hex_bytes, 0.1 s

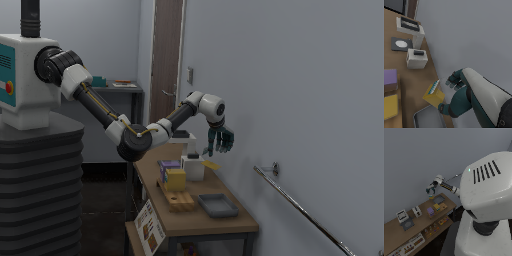R 131 552 1740, -4 100 4, 49 -2 87, 50, tips 15 14 124, 21 78 125, 4 78 125, -13 78 122, -28 75 109. Base. Camera 751, 2 26 97, 100 -8 0

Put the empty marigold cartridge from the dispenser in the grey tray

7257618687FC81C88AA328008008008008008008008008008007F27FA800800800800800800
